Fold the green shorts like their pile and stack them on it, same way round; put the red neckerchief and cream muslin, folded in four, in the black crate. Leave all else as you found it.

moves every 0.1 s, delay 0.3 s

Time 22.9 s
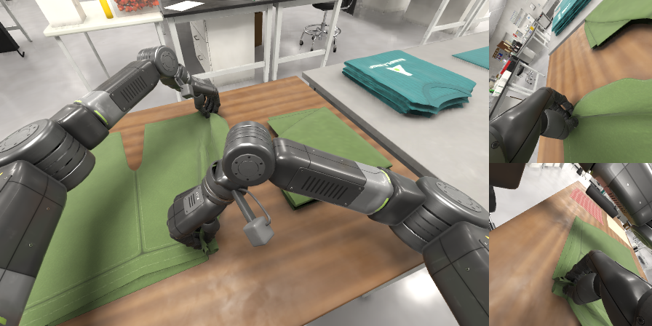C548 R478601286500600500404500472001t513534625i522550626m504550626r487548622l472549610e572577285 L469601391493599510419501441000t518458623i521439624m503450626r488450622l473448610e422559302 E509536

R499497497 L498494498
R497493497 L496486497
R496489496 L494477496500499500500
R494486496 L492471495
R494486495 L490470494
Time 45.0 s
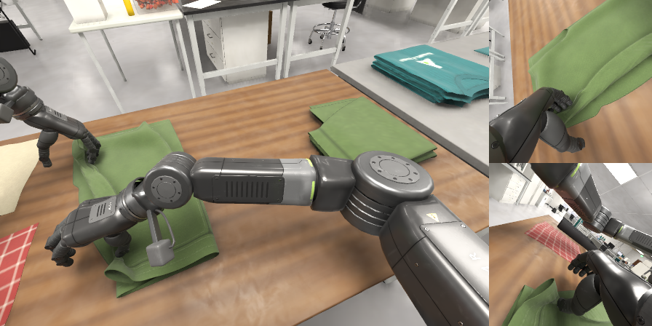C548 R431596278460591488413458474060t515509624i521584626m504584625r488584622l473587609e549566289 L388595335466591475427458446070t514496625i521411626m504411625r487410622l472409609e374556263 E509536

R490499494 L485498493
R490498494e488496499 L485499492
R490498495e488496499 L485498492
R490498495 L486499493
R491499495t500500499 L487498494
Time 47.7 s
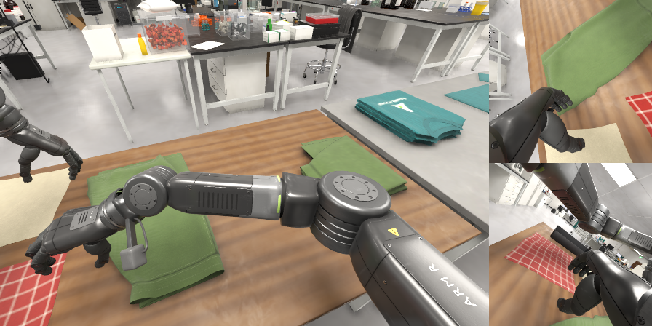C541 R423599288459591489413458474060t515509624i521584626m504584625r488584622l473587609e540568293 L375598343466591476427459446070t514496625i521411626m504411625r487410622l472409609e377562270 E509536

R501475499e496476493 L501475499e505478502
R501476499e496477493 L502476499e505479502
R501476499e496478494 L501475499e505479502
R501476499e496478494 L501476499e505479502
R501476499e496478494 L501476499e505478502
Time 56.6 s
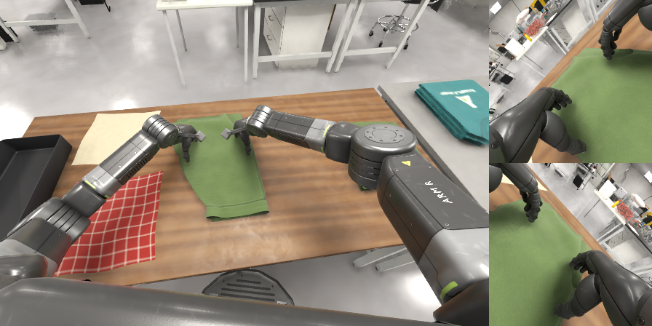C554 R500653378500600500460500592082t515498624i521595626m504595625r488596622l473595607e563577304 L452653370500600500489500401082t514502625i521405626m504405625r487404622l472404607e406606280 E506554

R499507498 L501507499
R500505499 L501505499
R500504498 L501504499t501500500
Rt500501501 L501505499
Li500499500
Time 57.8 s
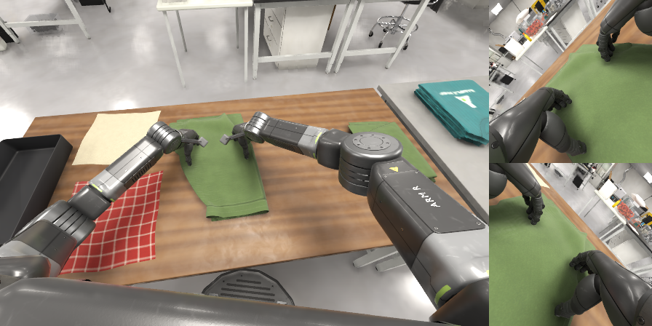C554 R499658378500600501460499592082t514498625i521595625m504595625r488595622l473594607e559580303 L453658371500600501489501401082t515503624i521405626m504405625r487404622l472404607e407608280 E506554

Rt501503500i500499500l499501500
Rt501501500
Li500499500m500498501
Rt501503500r500499500 Lt501495501i500503501m500501501r500501500l500501501
Rt501516501i500492501m501495501 Lt500492501i500507501m500505501r500504500l500504502
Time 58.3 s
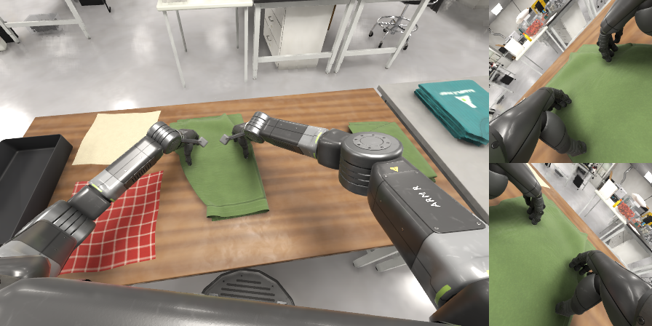C554 R499658378500600500460499592076t514501625i521592626m504593625r488588622l473588610e559580303 L453658371500600501489501401082t515502624i521405625m504405625r487404622l472404607e407608280 E506554

Rt502532498i500484500m501490500l500499500 L501503498i500506500m500505500
Rt503544493i500477499m500486499r500499500 Lm500505500r500505500l500503501
R502504499t503539490i500478497m500486498r500496500l500496500 Li500505500m500505500r500505500l500505501
Rt503532486i499475494m500480497r500490500l500491500 Li500506500m500505500r500505500l500505501
Rt502519491i499477494m500481498r500486500l500487500 L500504498t501496500i500506500m500505500r500505500l500502500
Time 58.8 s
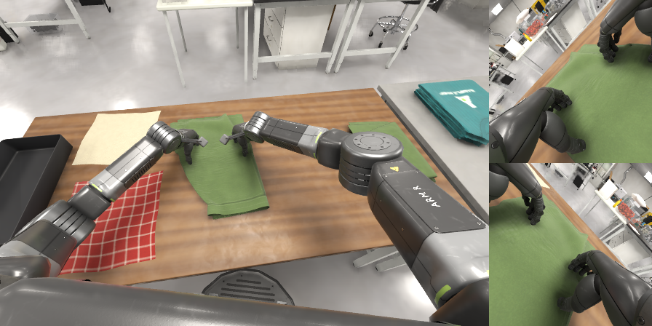C554 R498658378500600500460500592052t515518625i521583626m504586625r488587622l473588609e559580303 L453658371500600501489501401074t515498625i521409625m504408625r487408622l472408608e407608280 E506554

Ri499480495m500485498r500483500l500485500 Li500506500m500505500r500505500l499499499
Rt501512494i500481494m500489498r500485500l500486500 Lt501496500i500506501m500505501r500505500l499497498
R504504499t501515493i500480494m501489498r500489499l500490500 L500503498t500495500i500506500m500505500r500505500l499497498
Rt501516492i499480493m501489497r500493499l500493500 Lt500495500m500505500r500505500l499497498
R504504498t501517491i499479493m500489496 Lt500494500m500505500r500505500l499492498
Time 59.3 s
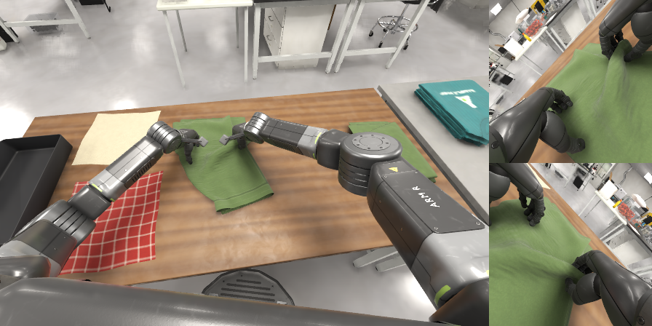C554 R498658378499600501460499592002t518547617i521565624m504565624r488567622l472569610e559580303 L453658371500600501488501401067t515497624i522415625m504414625r487417622l473417611e408608280 E506554

Rt501519490i499479493m500488496r500497500l500496500 L499504497t501494500i499505500m500505500r500505500
Ri499478492r500497500 Lt501494500i499505500r500505500
R504504498t501520490m501488496l500497500 Lt501494500i499505500m499505500r500505500
Rt501521489i500477492m501487496r500497500 Lt500494500i499505500r500505500
Rm501487495l500498500 Lt500494500i500505500m500505500r500505500
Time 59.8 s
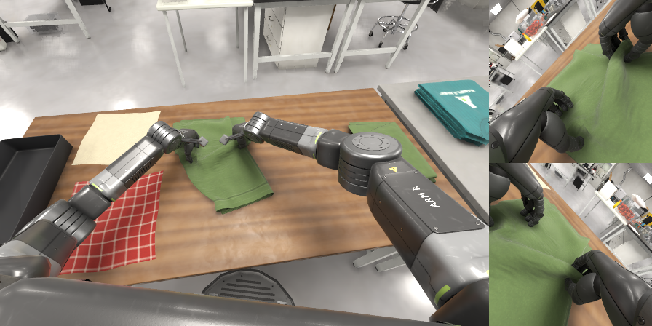C554 R498658378499600501460499591001t518547618i520564625m504563625r488559622l472561610e559580303 L453658371500600501488501401059t515492624i522419625m505418625r488424622l472410609e408608280 E506554

Rt502522488i500476491m501486495r500497500l500498500 L499504498t500494500i500505500m500505500r500505500
R504504498i498475490l500498500 Lt500494500i500505500r500505500
Rm500486494 Li500505500m500505500r500506500
Lt500495500i499505500r500506500
Rt501523487r500498500l500499499 Lt500495500i499505500m500505500r500506500
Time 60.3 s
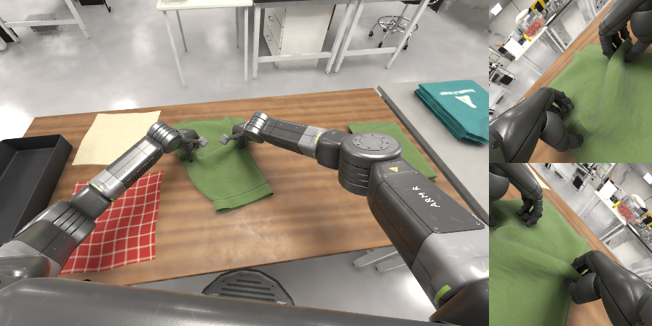C554 R498658378499600501460499592001t520546619i522564626m504562626r488557622l472558610e559580303 L453658371500600501488501401051t515488624i522422625m504423625r488432622l472410609e407608280 E506554

Lt500495500i499506500m500505500r500506500
Lt500495500i500506500r500506500
L499504497t500495500i500507499m500505500r500506500
Lt500494500i499508499m500505500r500506500
L499504497499500501500m500505500r500506499
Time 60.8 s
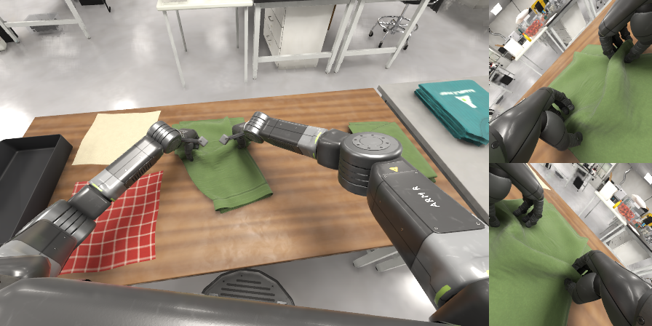C554 R498658378499600501459499591001t518546619i520564626m503561626r487555622l472557609e559580303 L453658371501600501488501401043t515485624i522426626m504427625r488442622l472410609e408608280 E506554

Lt500494500m500505500r500506499
Lt500494500i500505500m500505500r500506500
Ri500474490 Lt500493500i500505500m500505500
Lt500493500i500505500m500506500
Rt502524487m502486494 Lt500492500i500507500m500506500
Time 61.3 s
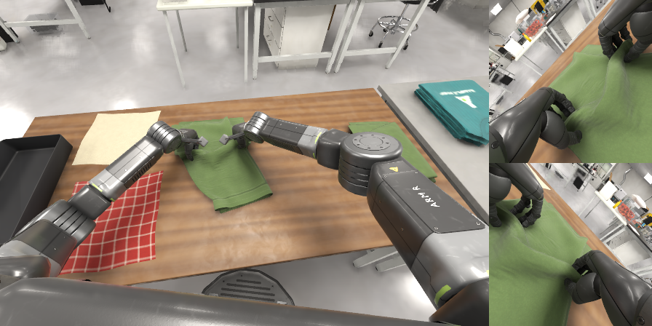C554 R498658378499600501459499591001t518546619i520564626m503561626r487555622l472557609e559580303 L453658371500600501488501401034t515482625i521432625m504433626r488451622l472410609e408608280 E506554

Rr500498499l500499500 L499504498t500492499i500507499m500506499
R505504499 Lt500491499i500508499m500506499
L499504498t500492499i500508499m500506499
Rt501525486i500473489m500485494
Lt500493500i499507500m499505500
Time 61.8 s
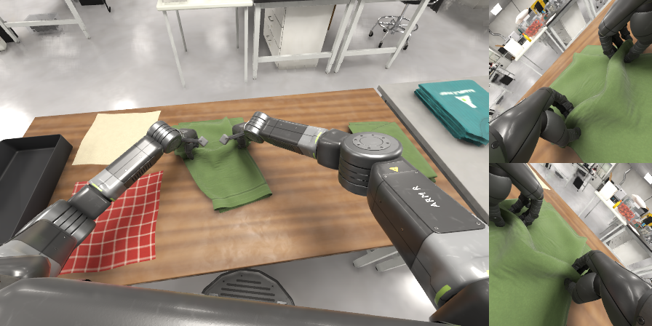C554 R498657378499600501459499591001t519546619i520564626m504561626r487555622l472556609e559580303 L453658371500600501488501401021t515475625i521437626m505440625r488453622l472410609e408608280 E506554

Li499503499m499505500
R505503498r500498500l501499500 Lt500493500m500506500
L499504497t500497499m500507499
R505504499 Lt501483495i500511497m501505497r500498500
Lt503468487i499518494m501508495l500501500
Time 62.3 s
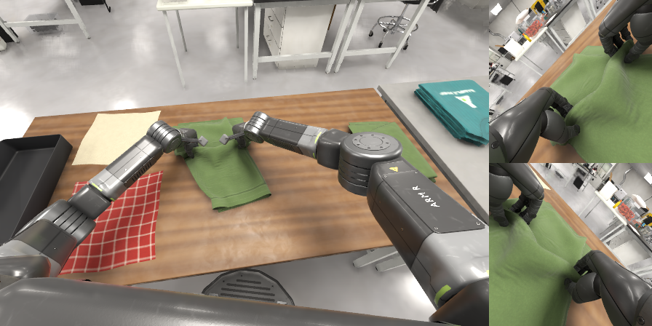C554 R498658378499600501459499591000t518547620i515563626m503560626r487554622l472556609e559580303 L453658371500600501488501401013t515471626i521441626m504445626r488453622l472410609e408608280 E506554

Lt505458478i498524489m501511493r500499500l500502501
Lt505461479l500502501
Ll501502501
Ll501501500
Li497524489m501512494
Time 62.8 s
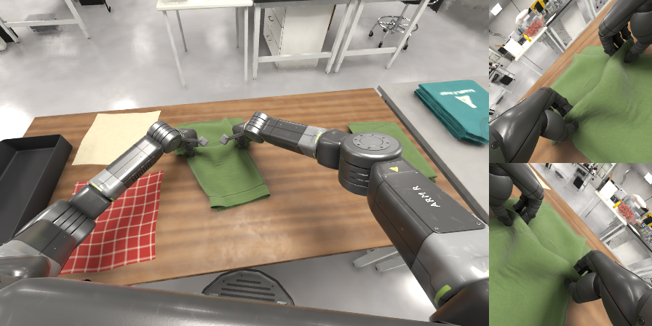C554 R498658378499600501459499591000t518547620i515563626m503560626r487554622l473555609e559580303 L453658371500600501488501401003t516464624i522445626m504446625r487451622l472411609e408608280 E506554

Lr500502499
Lt505462479l500501500
L499505498m500513494
hold
L499504498i498525488l500501500
hold
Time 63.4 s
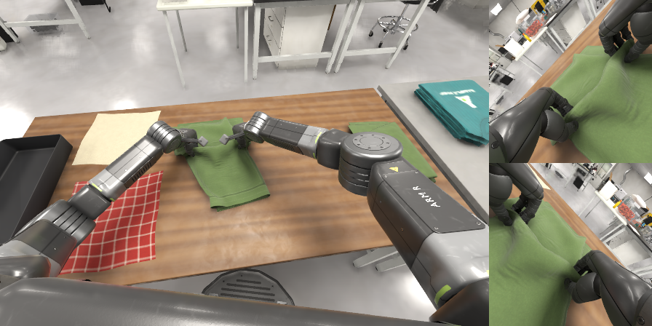C554 R498658378499600501459499591000t518547620i515563626m503560626r487554622l473555609e559580303 L453658371500600501488501401003t516464624i521445626m505447625r487451622l473414610e408608280 E506554

Lt505461479
Ll500501500
hold
hold
L499504498
hold
hold
hold
hold
L499503498
hold
L499504498
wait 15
R504503499 L499502498
R505501499 L499500498
R505497499499501499500 L499496498
R505493499 L499493498m500514493
R504489499 L498489498
R503486499500501499500 L499486498i499527487
R502485498 L499484498t505461478
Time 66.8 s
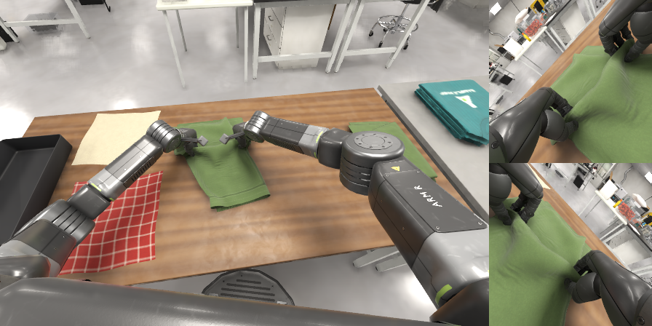C554 R498657377499600500460500592000t518547620i515563626m503560626r487554622l473555609e560580303 L453657370500600500488500401003t516463624i520444626m504447626r487451622l473416610e407607280 E506554

R503485499t502526485 L499485498
R503486499 L499486499
R503488500 L500488499
R502491500l500499500 L500490499
R502493500500501499500i504473490 L500493499
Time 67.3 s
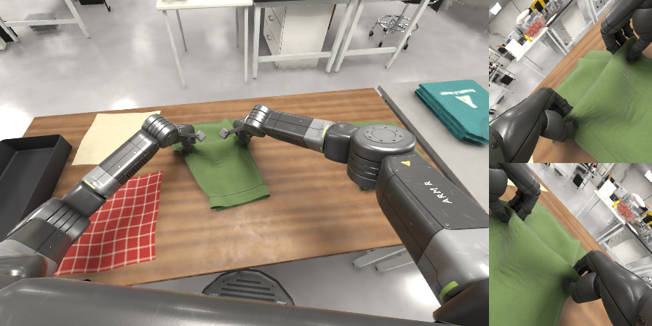C554 R499651377500600500460500592000t519546620i515563626m503559626r487554622l473555609e563577304 L452651370500600500488500401002t515463624i520444626m501448625r487452622l473416610e406606280 E506554

R502495499 L500495499
Rm502486494r500498499
Rt498528484i496472488m502487494r500497499l500499500
hold
Rm501487494
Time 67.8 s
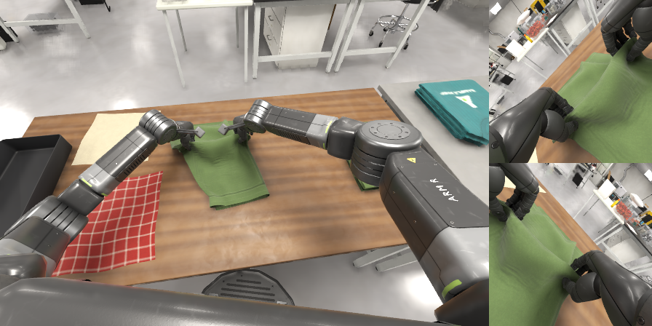C554 R500648377501600500461501592000t524545620i525563627m504557626r487553622l473554609e564574304 L452648370500600500488500401002t515463624i520444626m501448625r487452622l473416610e405605280 E506554

hold
Rm500487493l500499500
Rt497529483i496471488
R501497499 L500497499
R501495499r500499500 L500494499
R501490499500500501500m501487493r500498500 L500490500
R501486499 L500486499
R501481499 L500481499
R501479498e505486503 L501478499
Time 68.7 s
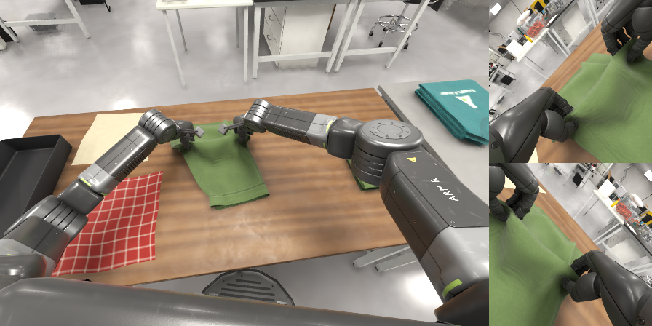C554 R499647377501600500461501592000t524545621i523563627m504556626r487551622l472552609e565574304 L452647370500600500488500401002t515463624i520444626m501448625r487452622l473416610e405604281 E506554

R501476499 L501476499499499500500
R501476499 L501475499
R501476499 L501476499
R502476499500499501500 L500475499
R501476499 L500476499
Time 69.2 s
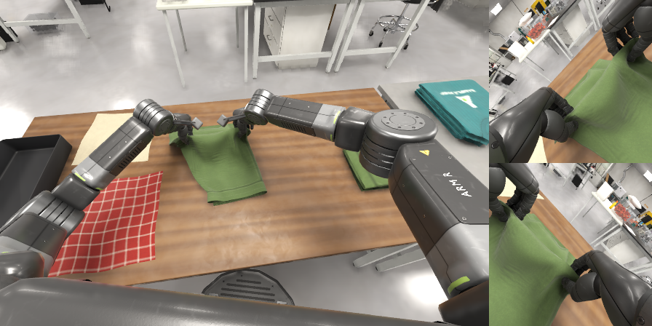C554 R499637377500600500461501592000t524546621i523563627m506556626r487550622l472552609e568568306 L452637370500600499489499401002t515463624i520444626m501448625r487452622l473416610e403602283 E506554

R501479499 L500479499
R501482499 L500482499
R501486499 L500487499
R501491499 L501490499
R501495499
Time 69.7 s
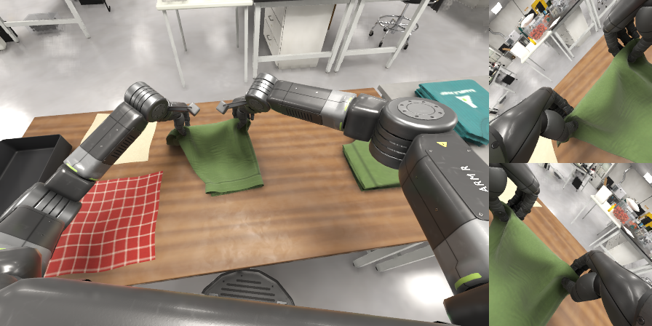C554 R499627377500600500460500592000t524546621i523563627m506556626r487550622l472552609e570563306 L452627370500600499489499401002t515463624i520444626m501448625r487452622l473416610e403598286 E506554

hold
hold
hold
hold
R501494498 L500495499
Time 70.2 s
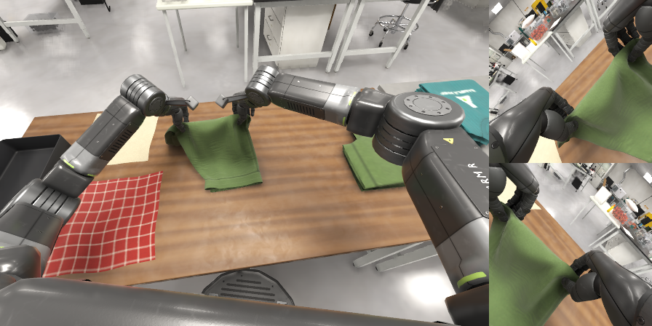C554 R499624377500600499460500592000t524546621i523563627m506556626r487550622l472552609e571562306 L452624370500600499489499401002t515463624i520444626m501448625r487452622l473416610e403598286 E506554

R501489498 L500490499501501500500
R501483498500501500500 L500483499
R501479497e502486501 L501478498
R500474496500502499500 L501474499500501501500
R500472495500502499500 L500472499500502501500
R499472494499502499500 L500472498500503500500
R499472492498503499500 L499471498501504500500
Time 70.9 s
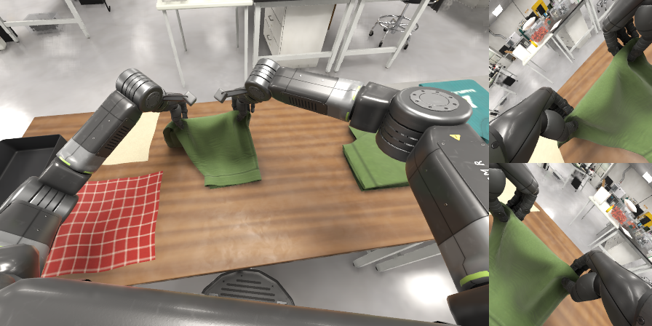C554 R499618377500600499461501592000t524546621i523563627m506556626r487550622l472552609e572557307 L452618370500600500488500401002t515463624i520444626m501448625r487452622l473416610e402595288 E506554

R498471490497505499500 L499472498501505500500
R497471488496507499500 L498472498500507500500
R497472486495508499500 L497472498500508500500
R496473483494509499500e491480501 L495472498500509500500e498492504
R496477482494510498500 L495476497500509500500e493486504
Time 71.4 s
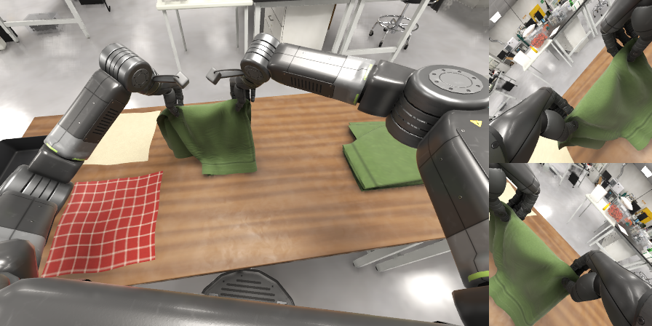C554 R498604373502600496467504594000t524545621i523563627m506556626r487550622l472552609e571549307 L451605370500600501481501402002t515463624i520444626m501448625r487452622l473416610e401590291 E506554

R495480481493510498500 L496480497500510500500
R495486482493510498500 L496485497500510500500
R495488483493510499500 L497488497500510500500
R496491484494510499500 L497491497500509500500
R495492483494509499500 L497492497500509500500
